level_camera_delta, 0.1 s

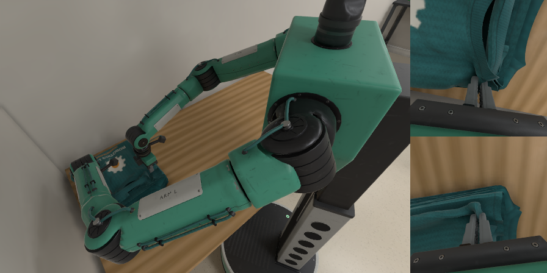R -288 791 577, 0 100 1, 68 0 -73, 4. L -441 790 438, 0 100 -1, 67 0 -74, 5. Base. Camera 884, -4 72 70, 100 5 0

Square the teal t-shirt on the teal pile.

R504493497500500500496 L502492496500500500495 B500500500
